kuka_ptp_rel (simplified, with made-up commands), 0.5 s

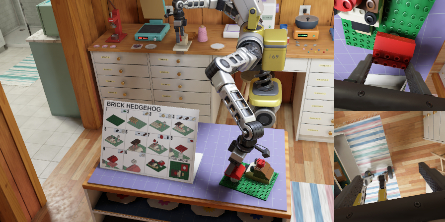R joints 108 50 -97 87 -79 97 -144, 488 -286 229, 0 0 -100, 0 -100 0, 110. L joints 122 61 96 74 75 80 31, 79 686 84, 33 -10 -94, 30 95 0, 63. Torso joints 443. Base. Camera 14 1709 1019, 24 -80 -55, -97 -24 -8

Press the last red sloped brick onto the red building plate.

R: PTP_REL {A1 0.08, A2 -0.29, A3 0.02, A4 -0.07, A5 0.03, A6 0.13, A7 0.21}
L: PTP_REL {A1 -0.59, A2 1.21, A3 2.05, A4 -1.11, A5 -0.49, A6 -1.41, A7 0.33}
L: GRIP(52.5)
